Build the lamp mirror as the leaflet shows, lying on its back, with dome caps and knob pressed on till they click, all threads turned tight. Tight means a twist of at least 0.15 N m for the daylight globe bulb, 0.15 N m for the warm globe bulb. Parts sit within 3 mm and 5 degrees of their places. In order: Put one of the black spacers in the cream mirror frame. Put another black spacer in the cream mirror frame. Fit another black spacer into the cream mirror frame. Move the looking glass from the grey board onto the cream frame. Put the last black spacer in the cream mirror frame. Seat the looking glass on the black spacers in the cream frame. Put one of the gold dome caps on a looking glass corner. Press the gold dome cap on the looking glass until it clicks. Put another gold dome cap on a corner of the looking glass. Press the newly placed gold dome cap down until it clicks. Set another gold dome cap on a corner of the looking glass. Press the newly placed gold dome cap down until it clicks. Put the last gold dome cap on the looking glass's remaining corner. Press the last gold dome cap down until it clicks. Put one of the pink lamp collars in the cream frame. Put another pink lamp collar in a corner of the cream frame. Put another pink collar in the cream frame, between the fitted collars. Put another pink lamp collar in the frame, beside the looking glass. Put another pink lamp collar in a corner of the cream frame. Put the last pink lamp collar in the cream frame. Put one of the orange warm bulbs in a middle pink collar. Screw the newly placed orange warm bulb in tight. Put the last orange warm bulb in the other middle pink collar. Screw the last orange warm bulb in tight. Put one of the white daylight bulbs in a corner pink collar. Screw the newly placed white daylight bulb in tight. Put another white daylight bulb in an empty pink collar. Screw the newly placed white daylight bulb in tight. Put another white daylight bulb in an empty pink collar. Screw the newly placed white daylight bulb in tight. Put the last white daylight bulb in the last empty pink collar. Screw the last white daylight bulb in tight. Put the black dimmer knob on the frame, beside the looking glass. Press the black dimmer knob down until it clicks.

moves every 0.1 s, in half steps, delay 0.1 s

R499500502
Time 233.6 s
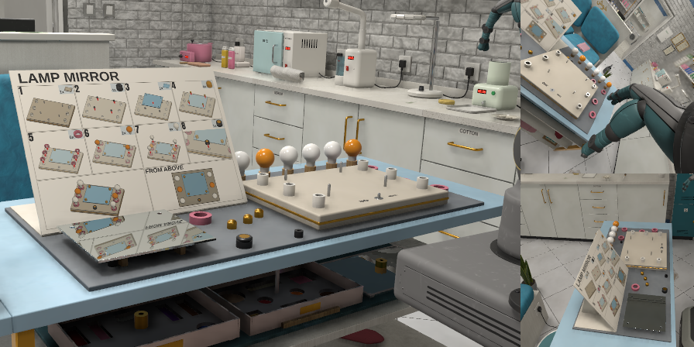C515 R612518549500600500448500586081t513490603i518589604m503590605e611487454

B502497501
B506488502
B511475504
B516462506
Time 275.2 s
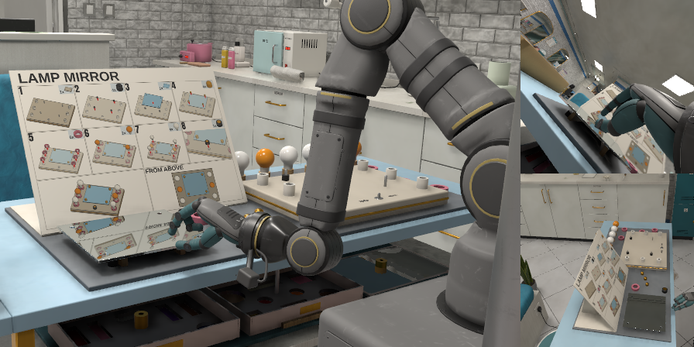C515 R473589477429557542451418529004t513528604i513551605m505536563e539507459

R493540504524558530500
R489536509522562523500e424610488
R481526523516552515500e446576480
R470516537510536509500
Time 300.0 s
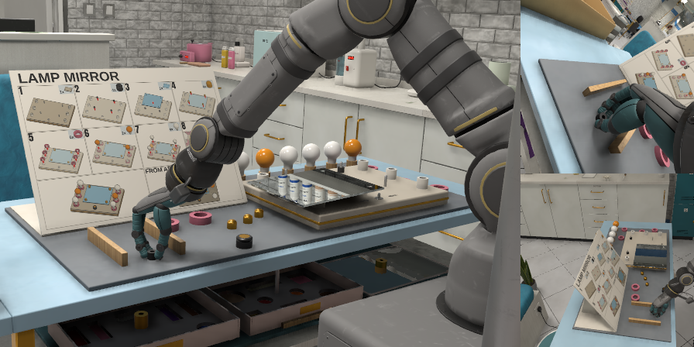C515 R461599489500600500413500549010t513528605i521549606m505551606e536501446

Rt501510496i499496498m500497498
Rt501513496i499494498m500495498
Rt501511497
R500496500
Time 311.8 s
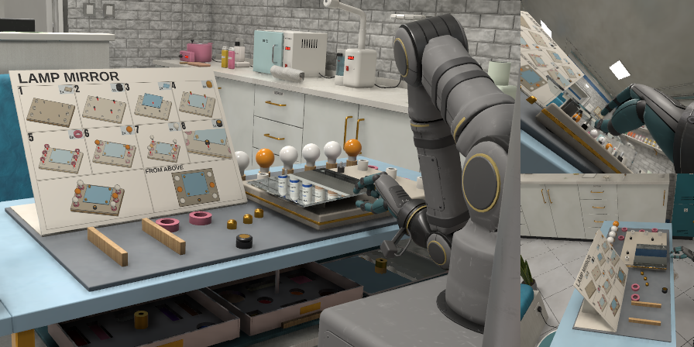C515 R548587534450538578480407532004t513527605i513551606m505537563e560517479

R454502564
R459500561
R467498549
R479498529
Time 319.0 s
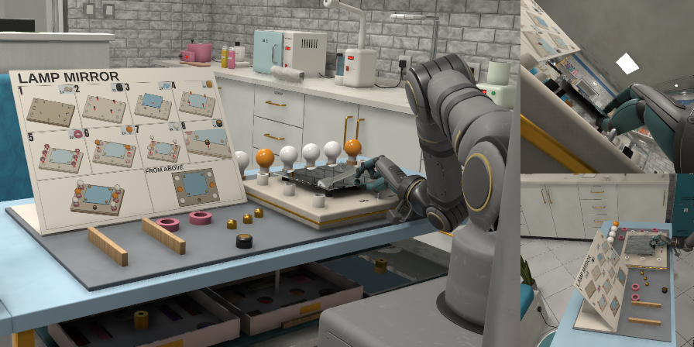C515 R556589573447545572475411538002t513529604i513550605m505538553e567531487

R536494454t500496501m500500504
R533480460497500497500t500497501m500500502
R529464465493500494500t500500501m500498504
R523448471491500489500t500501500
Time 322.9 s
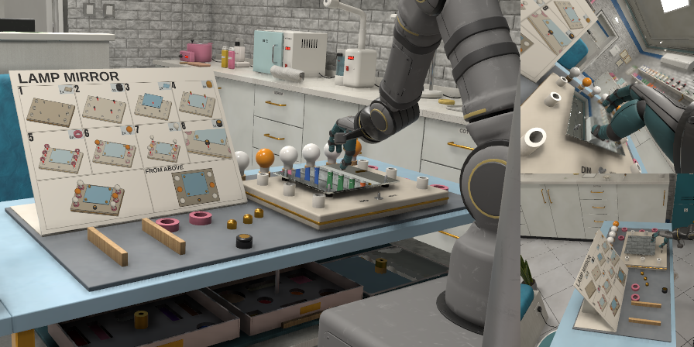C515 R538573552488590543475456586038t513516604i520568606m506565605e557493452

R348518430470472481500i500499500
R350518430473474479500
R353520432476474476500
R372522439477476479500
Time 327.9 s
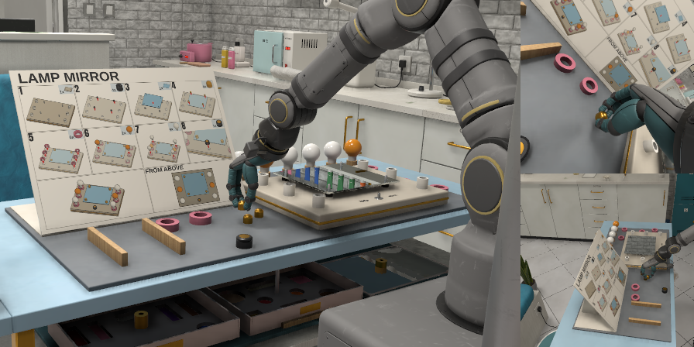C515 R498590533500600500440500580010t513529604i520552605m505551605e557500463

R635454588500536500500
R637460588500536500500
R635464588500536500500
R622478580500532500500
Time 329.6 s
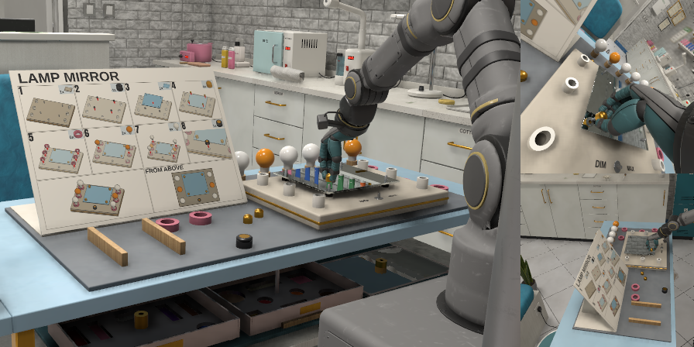C515 R538584560500600500474500597010t513529604i520552605m505551605e569501468

R500514500
R500516500
R500514500
hold
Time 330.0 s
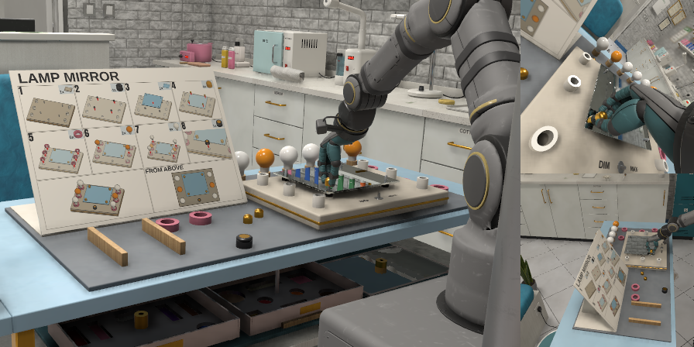C515 R538586560501600500474500597010t513529604i520552605m505551605e568502469

hold
hold
hold
R500498500t500505498i499497499m500497499
Rt500501500i500499500m500499500
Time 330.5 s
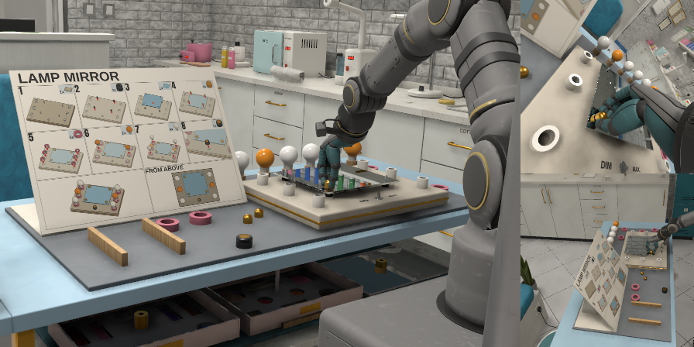C515 R538587560501600500474500597010t513529604i520552605m505551605e568502469

R500496500t500499500i500501500m500501500
R500494500t500499500i500502500m500502500
R500488500t500498500i500502500m500503500
R500482500t500498500i500503500m500503500
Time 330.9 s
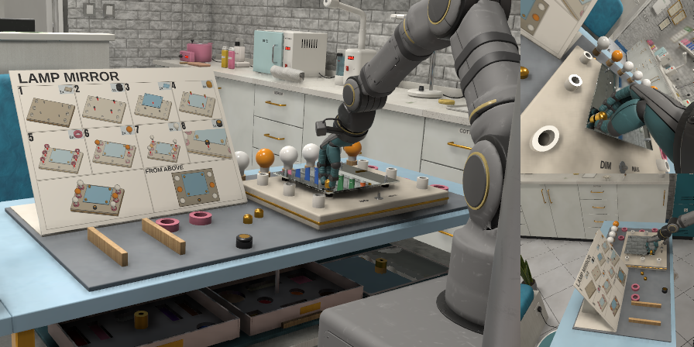C515 R538586560501600500474500597014t513527604i520554605m505553605e568502469

R502476501t500495500i500504500m500505500
R501472502
R497476518t500496500i500501500m500502500
R490484533
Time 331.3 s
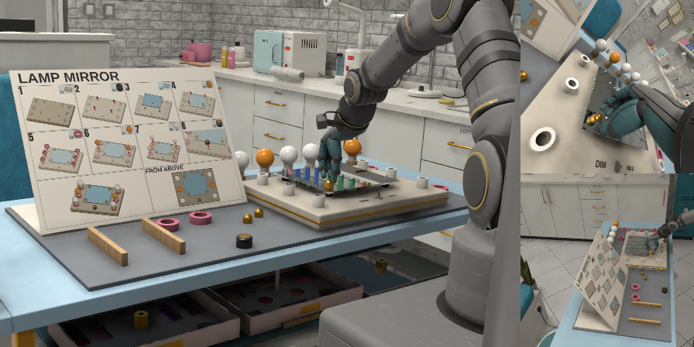C515 R538583560501600500474500597023t513523604i520558605m505558605e569501468

R488498532
R491506522
hold
hold
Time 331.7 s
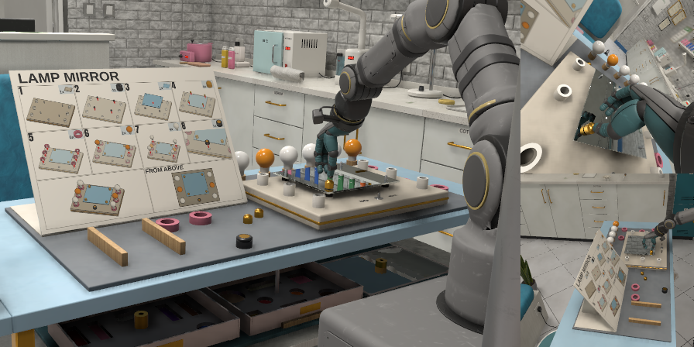C515 R537582564501600500474500597024t513521604i520557605m505558605e568504471

hold
hold
R500504500
R500510500
R500514500
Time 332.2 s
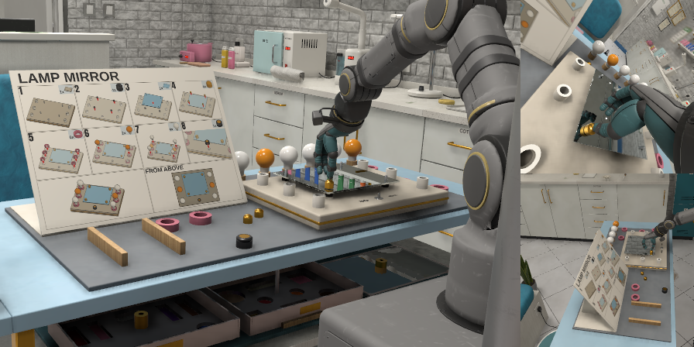C515 R536583564501600500474500597024t513521604i520557605m505557605e568504471

R502518501
R502520501
R502518501
hold
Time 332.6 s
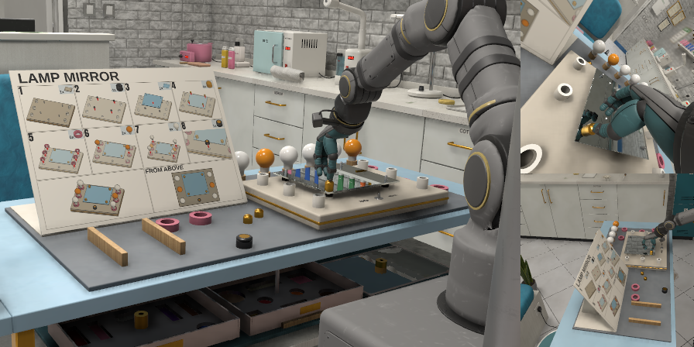C515 R537584564500600500474500597025t513520604i520557605m505557605e568505472

Rt500502500
hold
Rt500503500
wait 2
R499494502t500497500i500507500m500506500
R496478499t501492500i500509500m500509500
R479466487502494501500t501491500
R453460469502488501500t500493500
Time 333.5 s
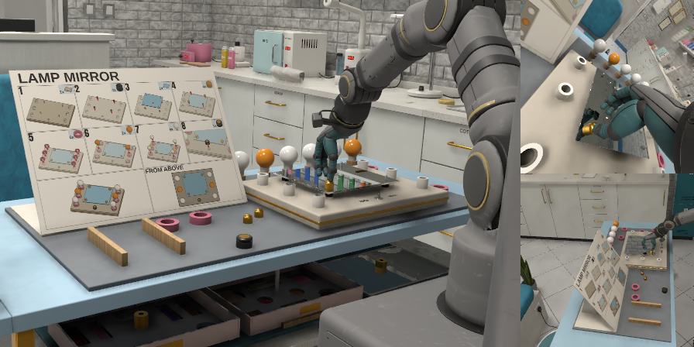C515 R536583564501600499474501597032t513518604i520562605m505562605e568505471

R420476445502478501500t500498500
R392492428500472500500
R375510415500466500500
R366520408498464499500
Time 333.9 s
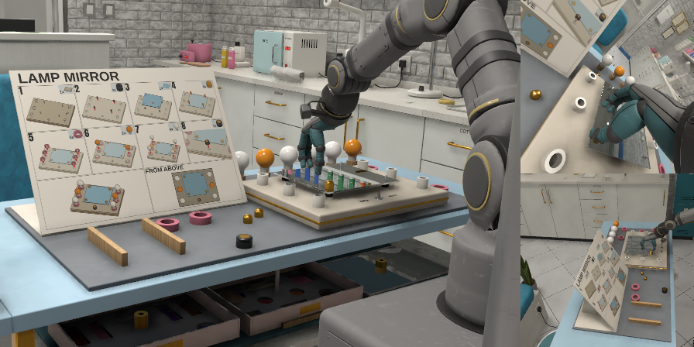C515 R526579557500600501465499594042t513512604i520566605m505566605e566501467

R370530411500466500500
R384538420500470500500
R412544438499476502500
R441544460498484501500
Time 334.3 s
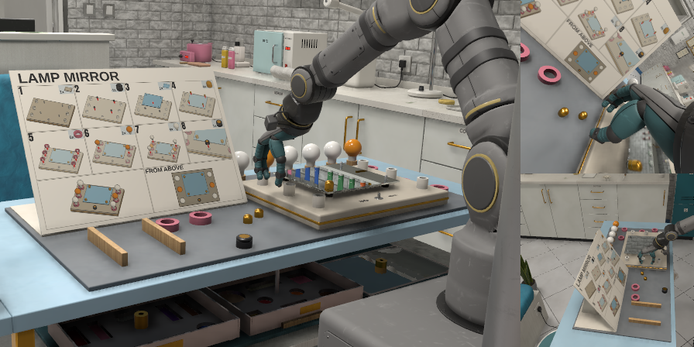C515 R506583544501600501448500586042t513512604i520566605m505566605e560500464

R471532479
hold
R497506497
hold
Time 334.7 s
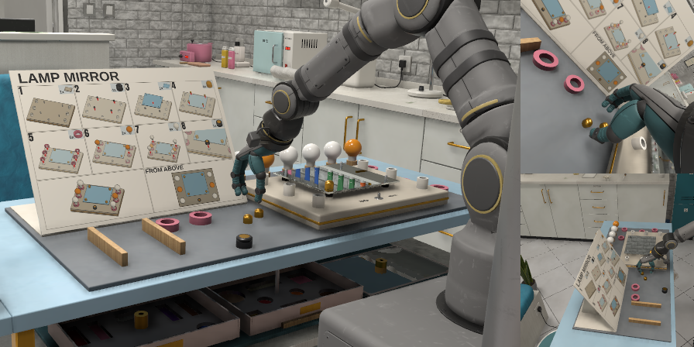C515 R498588538500600500443500582042t513512604i520566605m505566605e557501465

R500500500
hold
R502512501t500506500i500495500m500495500
R502534501
R502552501502498501500i500495500m500495500
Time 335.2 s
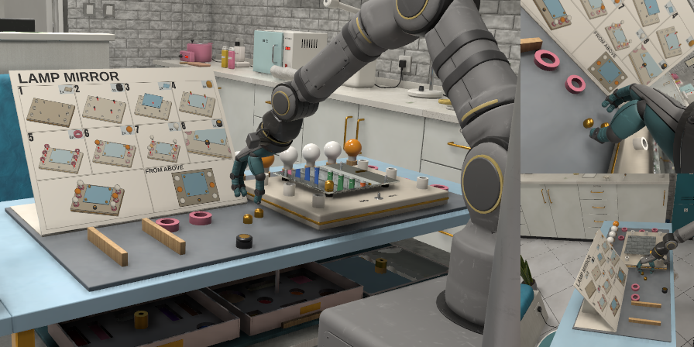C515 R498589538500600500443500582040t513513604i520565605m505566605e556501465

R501560502t500502500i500499500m500499500
R502550501t500506499i499497500m500497499
R502530501500500500500t499500500i499500500m500499500
Rt500503500i500497500m500497500
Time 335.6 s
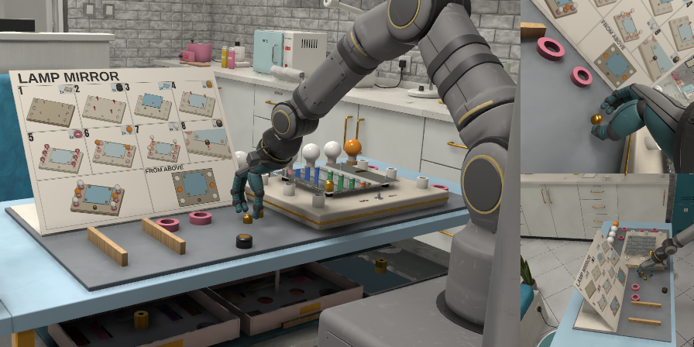C515 R498597538500600501442500581030t513518604i520561605m505561605e554505468

Rt500499500i501500500m500500501
hold
Rt500499500i500501500
Rt500502500i500497500m500496499
R500502500t500504500i500495500m500494499
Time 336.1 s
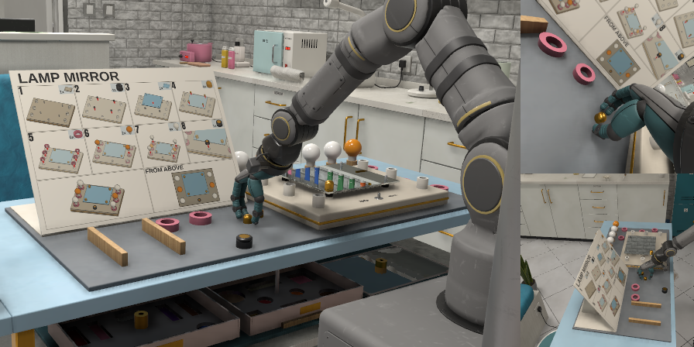C515 R498599538500600500442500581028t513519604i520560605m505560606e554505468

Ri500495500
Rt500504500i500495500m500495500
Rt500503500i500495500m500496500
Rt500503500i500495500m500496500
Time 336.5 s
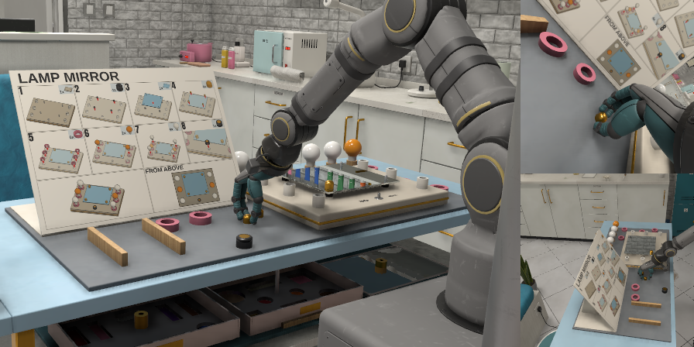C515 R498599538500600500442500581017t513524604i520554605m505553605e554505468

Rt500503500i500495500m500495500
Rt500504500i500495500
Rt500501500i499499500m500500499
Rt500505499i499498499m500499499
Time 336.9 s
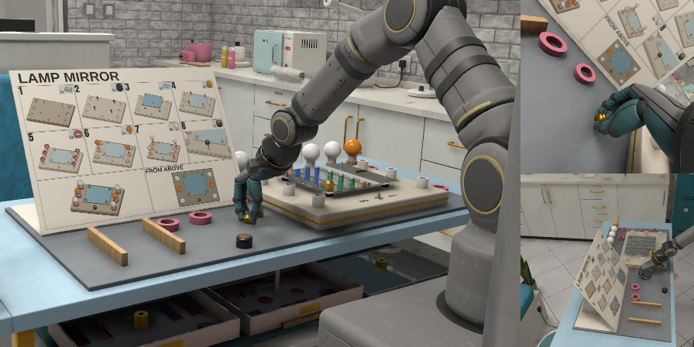C515 R498599538500600500442500581012t513525605i521549606m505550606e554505468

Rt500510497i499496498m500497498
Rt500509497i499496498
Rt501508498i499496499m500496499
R502490501
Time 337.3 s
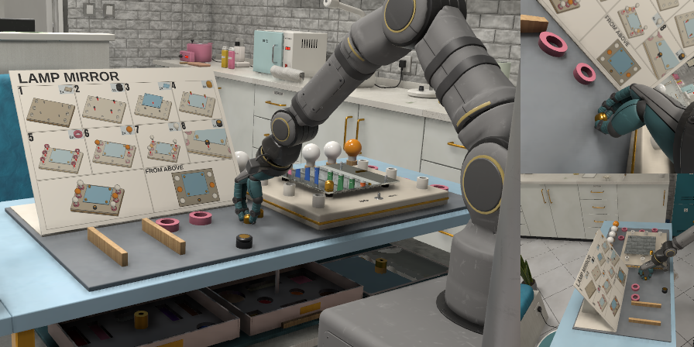C515 R498599538500600500442500581011t513526604i520549605m505550605e554505468

R502470501
R505440504500502500500t501507498i499495498
R510406507
R528386519500508500500
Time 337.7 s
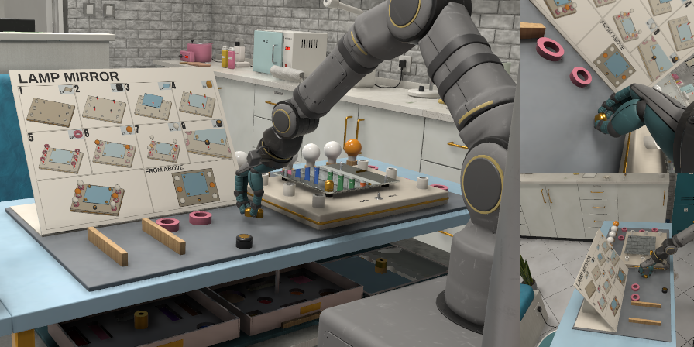C515 R499594538500600501442500582011t513526604i520549605m505550605e555504467

R556380535500514500500
R587398553500520500500
R611426568500526500500
R629458580498530499500
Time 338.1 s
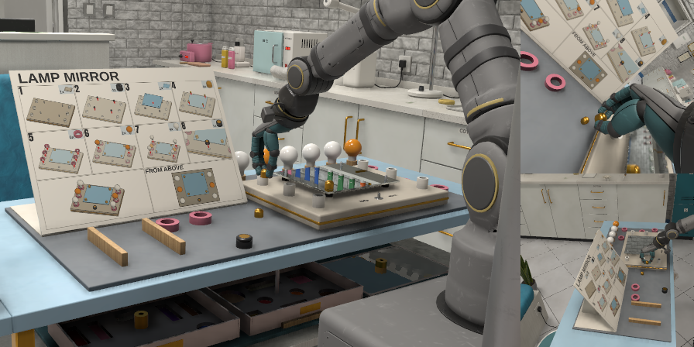C515 R508577544500600501449499586011t513526604i520549605m505550605e561498462

R635480586500532500500
R639494587500534500500
R639498587500534500500
R640500585500534500500
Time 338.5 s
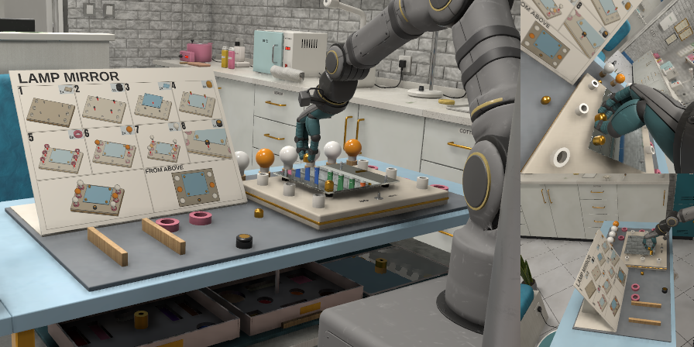C515 R529573557500600500464500593011t513526604i520549605m505550605e567498465

R642500586500534500500
R640502585500534500500i499497499m500496498
R640506585500534500500
R631518580501532498500t501509498i499496499m500495498e533560551
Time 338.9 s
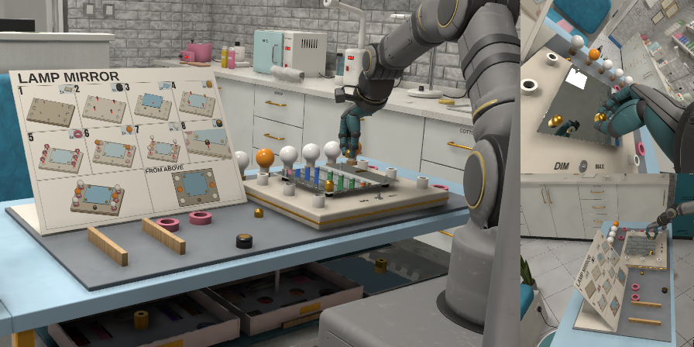C515 R551573571500600500482500598011t513526604i520549605m505550605e572503471

R616536572502528499500t501510497
R588550555502522499500t501511497i499495499
R554556535
R527546516m499494497
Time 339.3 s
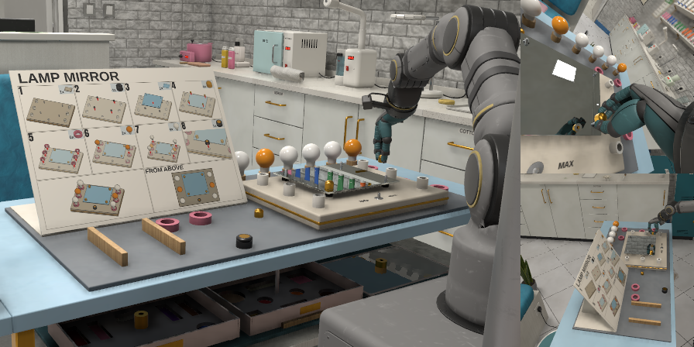C515 R569578582500600500497500600011t513526604i520549606m506550605e577513479

R509528505t501510497i499494498
R504512501500502500500
hold
hold
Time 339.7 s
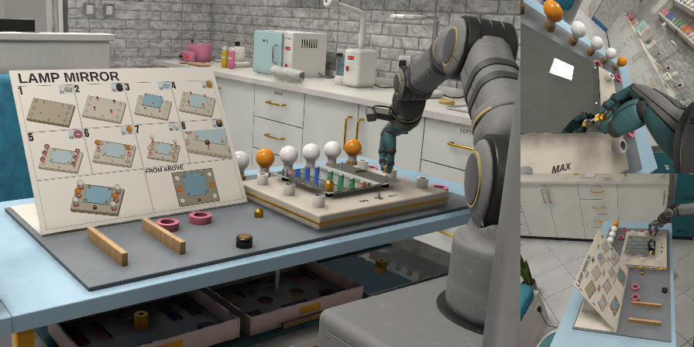C515 R571583583500600500499500600010t513526604i520549606m505549605e578517481

R498500499
hold
R496502501
R495504503
R495510503
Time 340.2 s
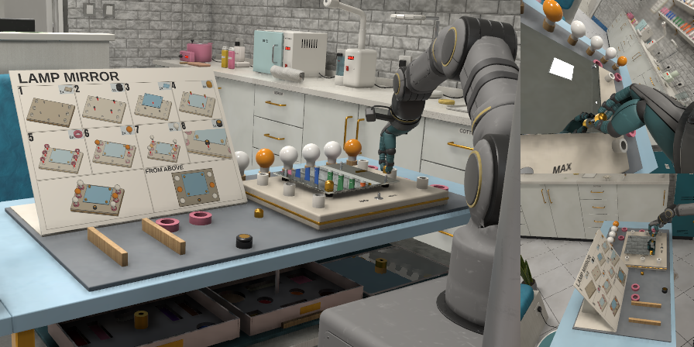C515 R571583583500600500500500600010t513526604i520549606m505549605e577517481

R498512501
R500514500
R500514500
R500514500
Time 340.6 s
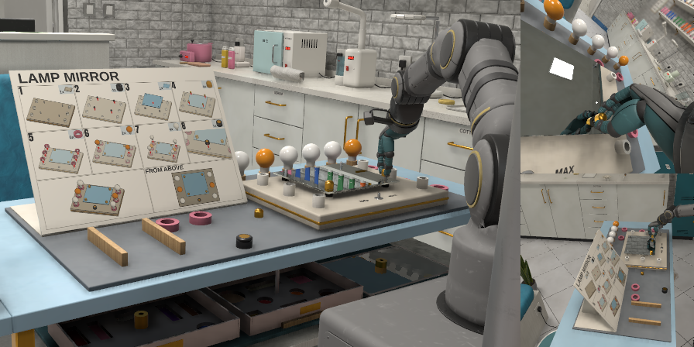C515 R570585583500600500500500600010t513526604i520549606m505549605e577518481

hold
hold
hold
R500500500t500506498i500497499m500497499
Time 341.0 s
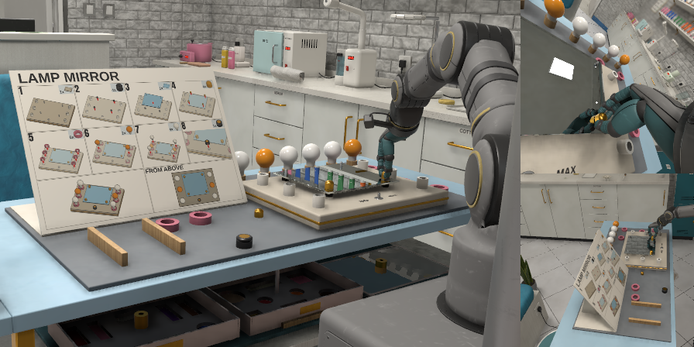C515 R570587583500600500500500600010t513526604i520549606m505549605e577518482

R500498500t500501500i500499500m500499500
Rt500499500i500501500m500501500
R500496500t500499500i500502500m500502500
R500490500t500498500i500503500m500502500
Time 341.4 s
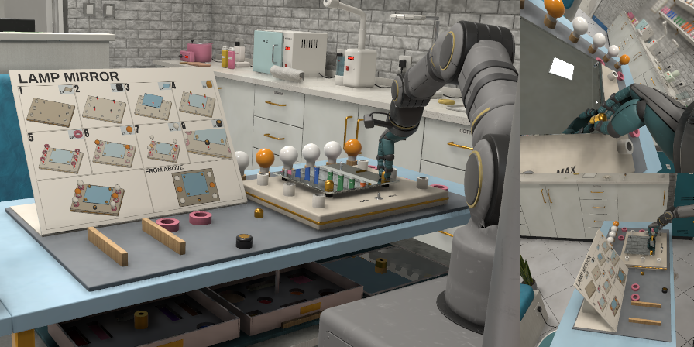C515 R570587583500600500500500600013t513525604i520550606m505550605e577518482

R500482500t500498500i500503500m500503500
R500474500t500495500i499507500m500506500
R499472502t500497500i500506500
R499476516t500499500
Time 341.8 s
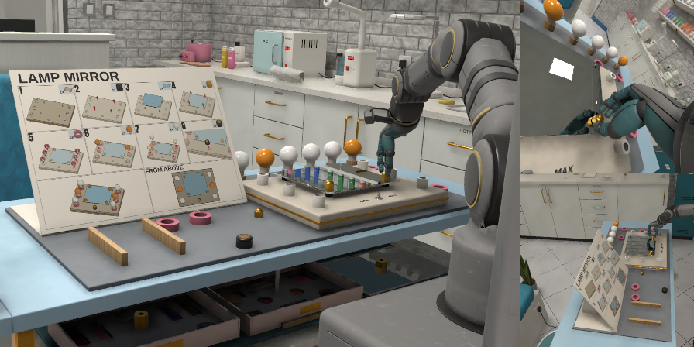C515 R570584583500600500500500600021t513521604i520555606m505555605e577518481

R500486529
R500498529
R501506519
Rm501500500
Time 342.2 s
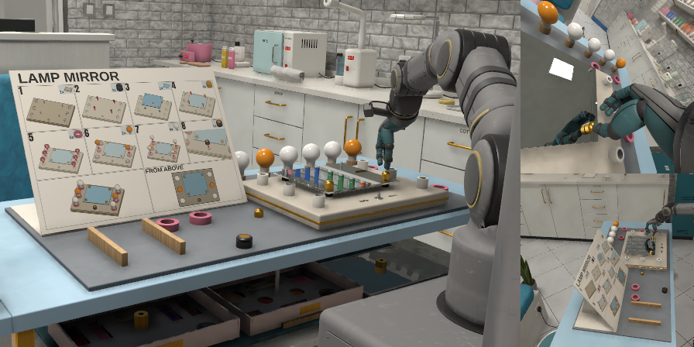C515 R570582587500600500499500600024t513521604i520558606m505557605e577521483

R499504502
hold
hold
hold
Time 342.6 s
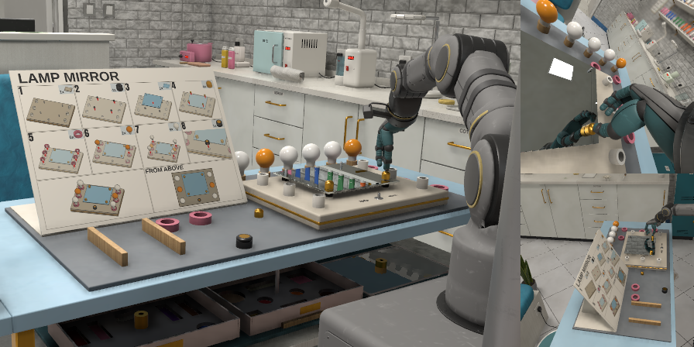C515 R570583588500600500499500600024t513521604i520558606m506557605e577523484

hold
R500502500
R500508500
R500514500
R500518500
R500520500
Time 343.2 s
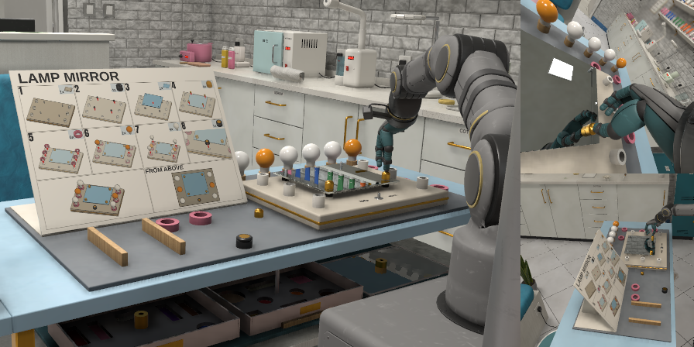C515 R570583587500600500500500600024t513521604i520558606m506557605e576523484

hold
hold
R501516502
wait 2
R499498502t501497500i500503499m500503500
R498480499500498500500t501491500i500508499m500509500
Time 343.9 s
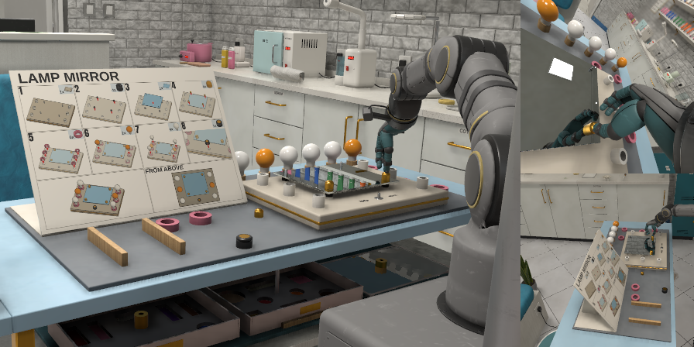C515 R570584587500600500500500600025t512521604i520558606m506557605e576524484

R486466485502494501500t501485500i500511500m500512500
R469454464502488501500
R445458434502480501500t500494500
R422470410500474500500t499500500
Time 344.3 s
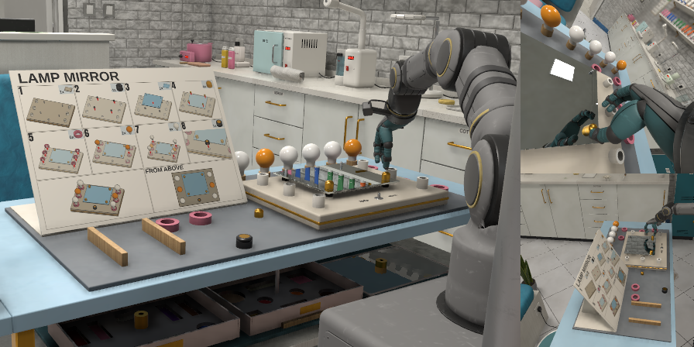C515 R568580586500600500497500600047t513509604i520568605m506568605e577519482

R405482393500468500500
R397490382500466500500
R395496377498464499500
R393498375498464499500
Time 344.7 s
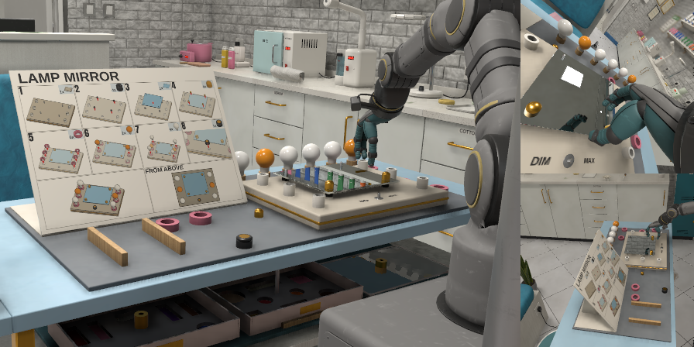C515 R555576571500600501482499598048t513509604i520569606m506570605e575504472

R393500376498464499500
R393500376498464499500
R393500376498464501500
R393500376498464501500
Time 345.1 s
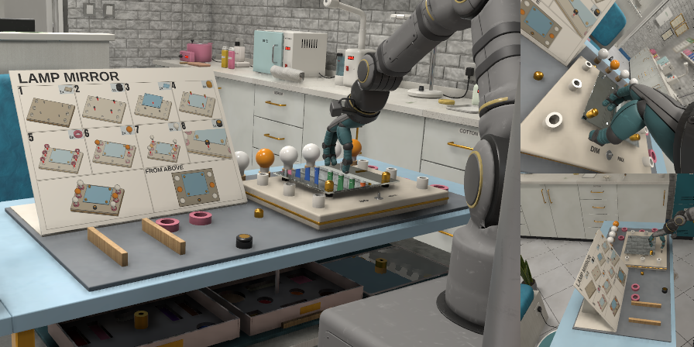C515 R538576551500600501463499593048t513509604i520569606m506570605e573495461

R393500376498464501500
R393500376498462499500
R393500376498462499500
R394500379498462499500
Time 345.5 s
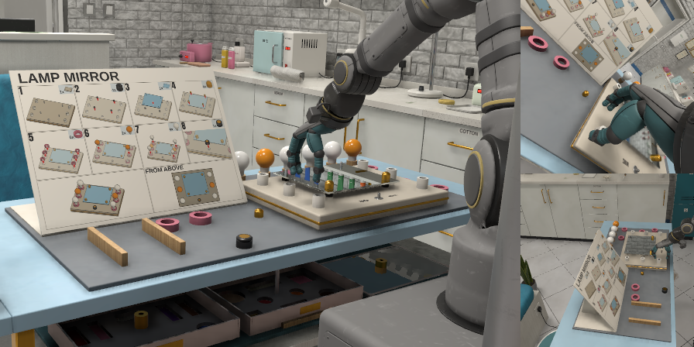C515 R521576531500600501446499584048t513509604i520569606m506570605e571490451

R394500379498464499500
R394500379499464502500
R395500377499464502500
R395500377499464502500
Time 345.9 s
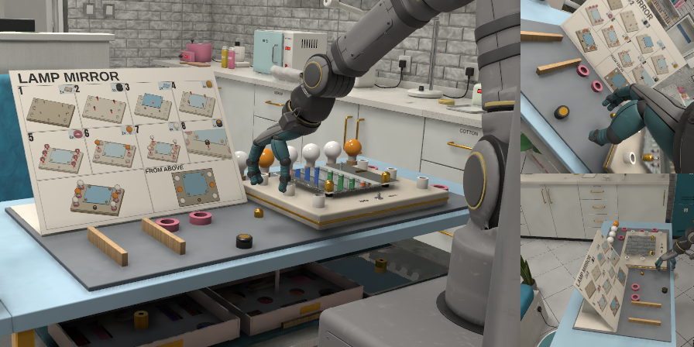C515 R505576512500600501430500571048t513509604i520569606m506570605e568488445

R395500377498464499500
R394500379498464499500
R394500379500464500500
R396504380500464500500
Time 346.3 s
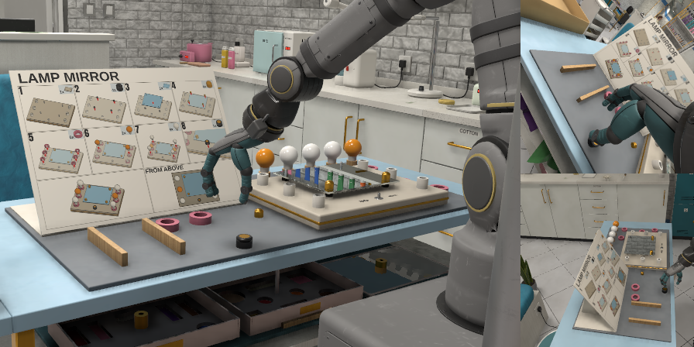C515 R488576492500600500417500556048t513509604i520569606m506570605e565487441

R402510388499466502500
R413518399498470501500
R435526424499478502500
R457532450500486500500
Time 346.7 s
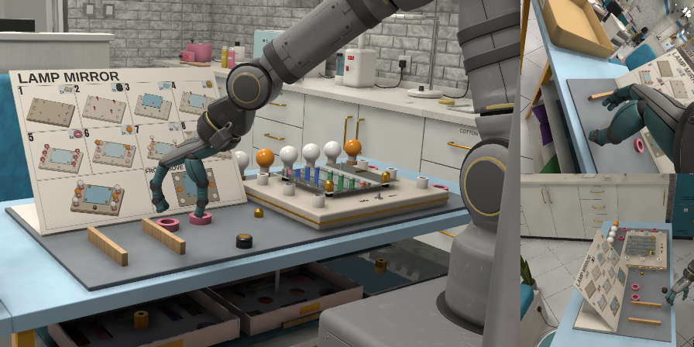C515 R472577474500600500408500540048t513509604i520569606m506570605e558488441

R477526472500492500500
hold
hold
hold
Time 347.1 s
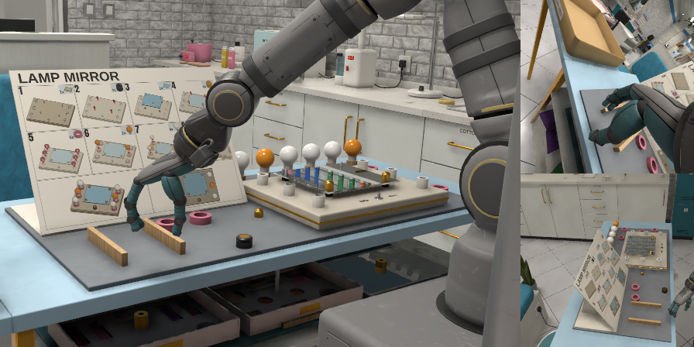C515 R466582467500600500406500533048t513509604i520569606m506570605e553490442

hold
B501498500
B505492500
B511483500
B517472500
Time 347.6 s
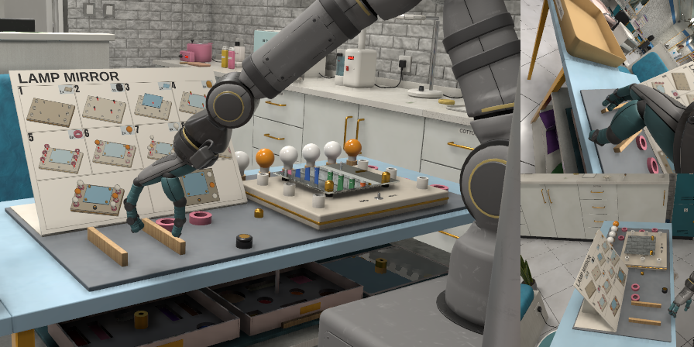C515 R466582468500600500406500533048t513509604i520569606m506570605e554490443

B522463500
B527455500
B531449500
B534444500
